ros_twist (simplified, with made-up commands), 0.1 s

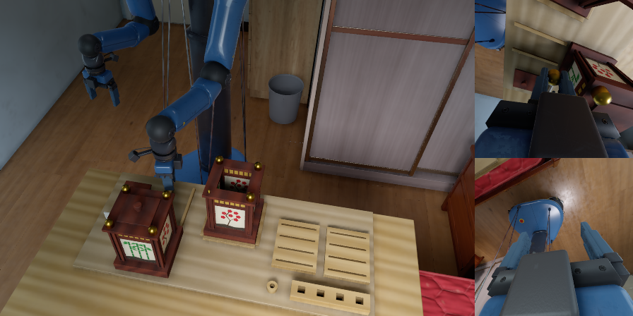R 310 -226 973, 0 0 -100, 0 -100 0, 94. L 565 200 964, 0 -1 -100, 93 37 0, 23. Base. Camera 1236 724 1940, -63 -28 -72, -40 92 0

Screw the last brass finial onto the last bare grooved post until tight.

right_twist: {linear: {x: 0.000, y: 0.000, z: 0.000}, angular: {x: 0.00, y: 0.00, z: 0.00}}
right_gripper: {position: 0.094}
left_twist: {linear: {x: -0.018, y: 0.170, z: 0.106}, angular: {x: 0.04, y: -0.02, z: 1.58}}
left_gripper: {position: 0.000}
cmd_vel: {linear: {x: 0.000, y: 0.000}, angular: {z: 0.00}}
